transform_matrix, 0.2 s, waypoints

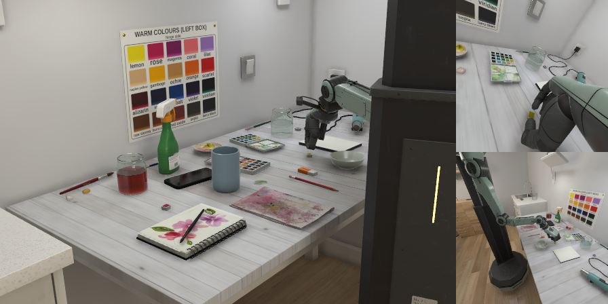R 471 426 40, -6 18 -98, 93 38 2, 12, tips 22 34 128, 23 78 131, 8 52 89, -13 49 80. Base. Camera -1116 -30 557, 86 41 -31, 42 -91 -2
matrix: -0.375 0.925 -0.057 0.471 0.907 0.379 0.182 0.426 0.190 0.016 -0.982 0.040; gripper: 0.012; thumb: 0.022 0.034 0.128; index: 0.023 0.078 0.131; middle: 0.008 0.052 0.089; ring: -0.013 0.049 0.080
base: 0.000 0.000 0.000

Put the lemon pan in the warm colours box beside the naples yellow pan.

matrix: -0.376 0.925 -0.056 0.488 0.907 0.379 0.181 0.423 0.189 0.017 -0.982 0.025; gripper: 0.013
